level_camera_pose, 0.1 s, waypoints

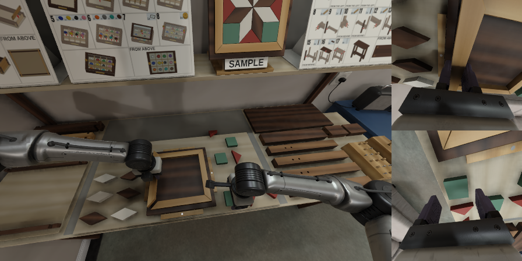R 146 539 122, -1 100 0, -8 0 100, 72. L -176 539 201, 0 100 0, 99 0 10, 24. Base. Head 5 51. Camera 616, 0 78 63, 100 0 0
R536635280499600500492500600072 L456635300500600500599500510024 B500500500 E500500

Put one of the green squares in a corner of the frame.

R537637281500600500492500600072 L456637300500600500599500512015 E497500
